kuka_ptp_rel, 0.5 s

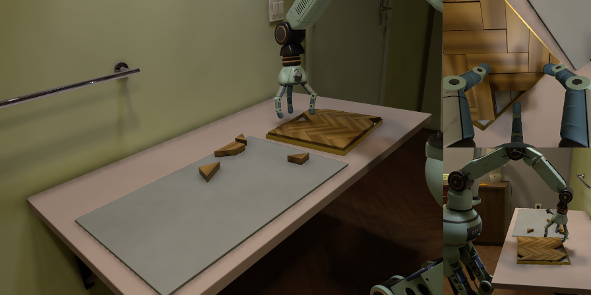R joints -12 48 80 5 54 -32, 513 141 74, -19 7 -98, 76 65 -10, 100, tips 0 -59 147, 50 29 147, -50 28 147. Torso joints 268. Base. Camera -490 783 478, 86 -32 -40, -38 -92 -9

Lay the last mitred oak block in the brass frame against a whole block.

PTP_REL {A1 -12.50, A2 0.03, A3 -0.32, A4 -3.57, A5 -4.90, A6 21.51}
GRIP(104.4)
